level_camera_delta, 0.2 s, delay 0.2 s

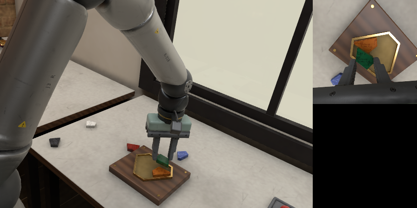R 80 476 634, -1 100 0, -99 -1 -17, 34. Camera 544, 6 45 89, 99 -13 0

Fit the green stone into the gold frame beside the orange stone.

R510505501500503499494
